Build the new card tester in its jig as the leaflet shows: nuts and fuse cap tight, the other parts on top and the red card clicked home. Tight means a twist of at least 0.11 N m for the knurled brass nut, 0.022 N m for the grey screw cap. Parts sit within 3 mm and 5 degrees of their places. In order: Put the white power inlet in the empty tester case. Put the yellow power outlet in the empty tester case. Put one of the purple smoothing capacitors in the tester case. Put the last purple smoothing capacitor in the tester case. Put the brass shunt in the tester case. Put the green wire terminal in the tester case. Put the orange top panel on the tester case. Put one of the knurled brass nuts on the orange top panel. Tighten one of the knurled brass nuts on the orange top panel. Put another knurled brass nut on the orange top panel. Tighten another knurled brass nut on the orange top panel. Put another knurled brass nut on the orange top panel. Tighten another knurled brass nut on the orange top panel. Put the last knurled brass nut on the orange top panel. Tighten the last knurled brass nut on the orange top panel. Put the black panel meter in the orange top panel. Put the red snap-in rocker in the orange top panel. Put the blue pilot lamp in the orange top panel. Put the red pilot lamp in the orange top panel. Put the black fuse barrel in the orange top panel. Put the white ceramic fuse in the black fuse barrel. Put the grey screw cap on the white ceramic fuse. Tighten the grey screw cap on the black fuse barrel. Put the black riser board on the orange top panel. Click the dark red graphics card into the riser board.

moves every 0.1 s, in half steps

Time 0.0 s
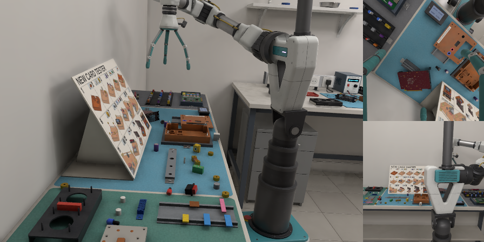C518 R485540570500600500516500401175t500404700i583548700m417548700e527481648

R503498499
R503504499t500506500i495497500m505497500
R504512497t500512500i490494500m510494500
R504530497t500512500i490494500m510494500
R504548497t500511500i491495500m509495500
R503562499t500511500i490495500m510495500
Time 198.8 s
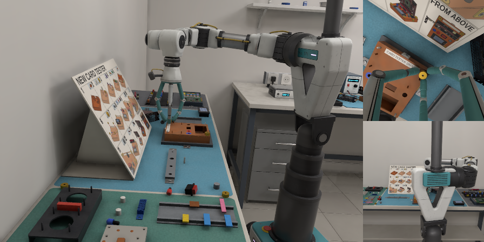C518 R492585522500600498496502600019t500483699i514507699m486508699e521510607

hold
R504492497502500501500i501501500
R505486496504500500500
R505480496t500499500
R504480497
hold
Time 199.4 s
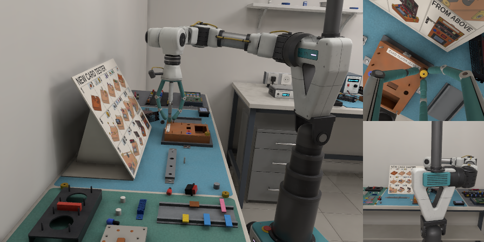C518 R492583522500600500496500600023t500482699i516509699m485509699e521508606

R503492499
hold
hold
R501498498500476500500t500504500i496498500m504498500
R501498498500448500500
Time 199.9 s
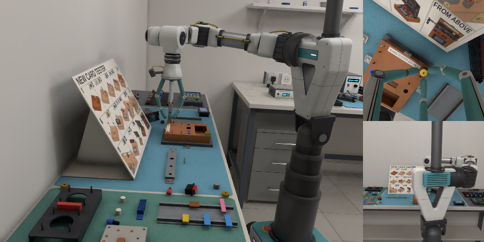C518 R492582522500600500490500599019t500484699i514508699m487508699e521508606

R501498498500412500500m504498500
R503498499500386500500t500504500i496498500m504498500
R503496499500372500500i496498500m504498500
R503498499500366500500t500504500m503498500
R503496499500364500500t500499500i499500500m501499500e501500503
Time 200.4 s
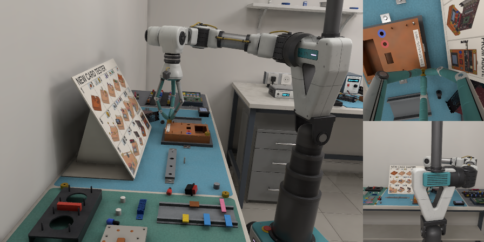C518 R492582522500600500424500565007t500489699i509505699m492505699e521510606

R503498499500364500500t500504499i495497498m506496498
R503498499500364500500t500501500i499499500m501499500
R504498497500364500500i498499499m502499499
R503498499500364500500t500504499i493497498m506497498
R502498496500368500500t500499500i500501500m500500501
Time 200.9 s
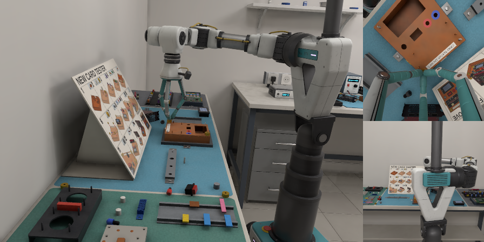C518 R492582522500600500408500462000t500492698i505503698m495502698e521510606

R503498499500384500500t500503499i496498499m505498499
R501498498500406500500t500500501i502501501m498502501e501500503
R503504499500442500500t500502500i497499500m503499499
R501510498500476500500t500499501i501501501m498502500
R504512497500516500500m498501500
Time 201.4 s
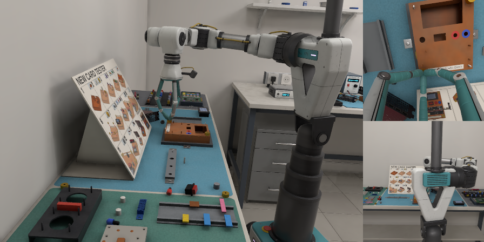C518 R492583522500600500438500421001t500492699i506503699m494503699e521510606

R503508499500552500500
R503508499500590500500i502502501
R503508499500616500500i503502502m498502502
R503508499502634501500i503503502
R503508499503640499500e501498503
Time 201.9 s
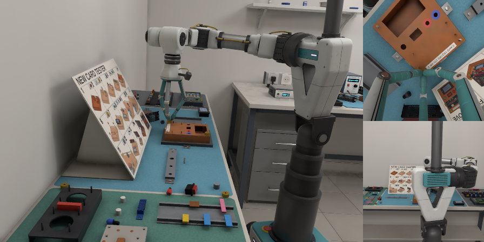C518 R492583522500600500402500481001t500492699i506503698m494503698e521511606

R503508499501642498500i504503502m497502502e501496503
R503508499500642500500i504504502
R503508499500642500500
R503508499500642500500i505504503m496502503
R503508499500642500500
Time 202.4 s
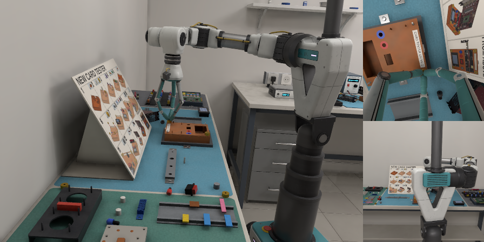C518 R492583521500600500433500574002t500491699i506503699m494504699e521510606

R502508501500642500500i505504503
R502508501500640500500m495502503e501500503
R502508501501640498500i505504503e501498503
R502508501501642498500m494502503e503494504
R503510499500642500500i505504502
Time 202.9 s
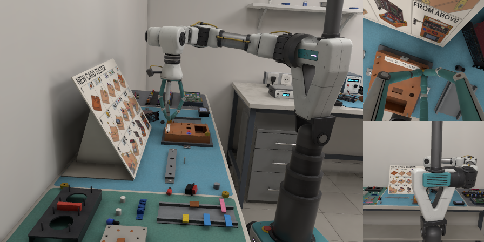C518 R492583521500600500528500596002t500491699i506503699m494505700e521508606

R503510499500642500500m493501502
R504510500500642500500i506505502
R502510501501642498500
R503508499501642498500m492501503
R503508499501642498500m491501503e500498500
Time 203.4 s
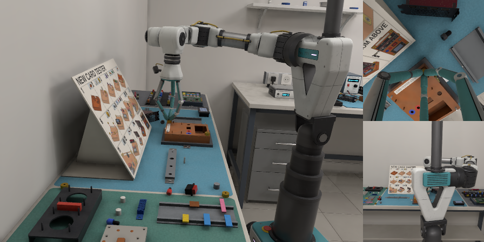C518 R492583522500600500597500525003t500491699i507504699m495505699e521508606

R504508500500642500500e501496503
R504508500502642501500e501496503
R504508500503642499500i505505503m491501503e500498500
R503508499501642498500m491501503e500500500
R503508499500642500500i505505503e500502500
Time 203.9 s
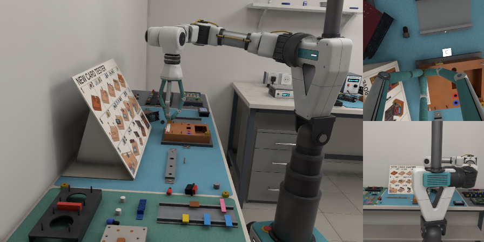C518 R492583522500600500578500438004t500491699i507504699m493504699e521506606

R504508497500642500500e501500503
R503508499500638500500e500500500
R501510498500620500500e500500500
R501508498500596500500
R501508498500560500500m493502503
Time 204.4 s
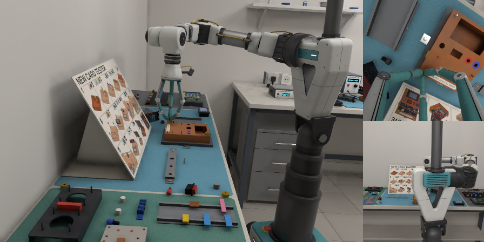C518 R492583522500600500498500400004t500491699i507504699m492503700e521505606

R501508498501532498500
Ri505506503m494502503
Rm494503503
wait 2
R503502499
R503496499502496501500m494503502
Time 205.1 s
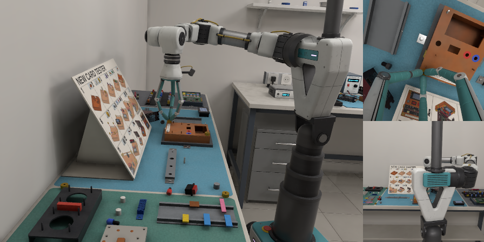C518 R492583522501600500484500401006t500491699i509506701m492504700e521505605

R504496497502476501500
R504496497500448500500i498498499
R504496497500414500500i496496497m502500499
R503496499500386500500i496495497m505498498
R503498499500370500500m505498498e501504503
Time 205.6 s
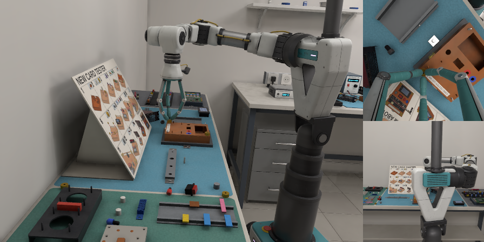C518 R492582522500600500536500407006t500491699i508505699m490505700e521506605

R503500499500364500500i499499500m503499499
R503498499500362500500
R503498499500360500500m501500500
R503498499500360500500
R503498499500362500500
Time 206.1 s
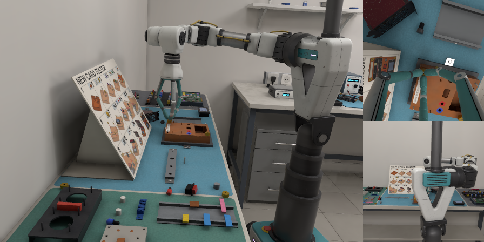C518 R492582522500600500596500473004t500491699i507504700m492505700e521507606

R503498499499362502500e501504503
R501498498499362502500
R501498498500360500500
R504498497500360500500
R504498497500360500500
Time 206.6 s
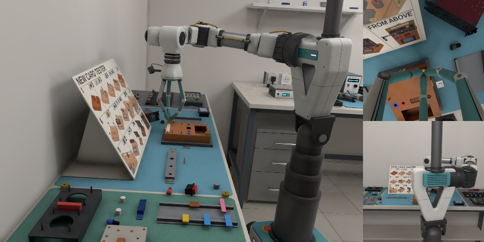C518 R492583522500600500566500575004t500491699i507504700m492504700e521508606

R504498497500362500500
R503498499500362500500e501502503
R503498499500362500500
R501498498500362500500
R503498499500362500500
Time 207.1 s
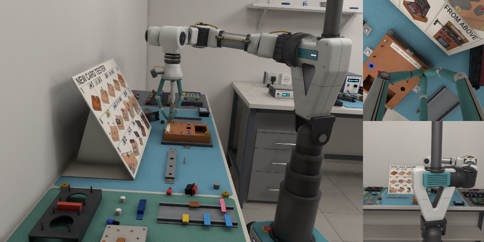C518 R492583522500600500470500596004t500491699i507504700m492504700e521509606

R503498499500360500500
R503498499500360500500
R503498499500360500500e501504503
R501498498500362500500
R501498498500362500500
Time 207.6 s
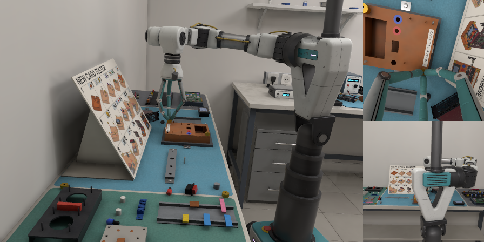C518 R492582522500600500403500524004t500491699i507504700m492504700e521510606

R502498496500362500500
R503498499500362500500
R503498499500364500500e501502503
R503496499500382500500
R503498499500406500500
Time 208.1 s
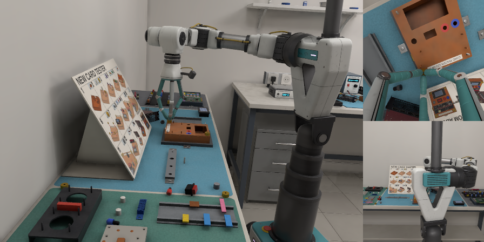C518 R492582522500600500425500434004t500491699i507504700m492504700e521511606

R502504496500442500500
R501512498500474500500
R501510498500516500500
R503510499500552500500
R503510499500590500500
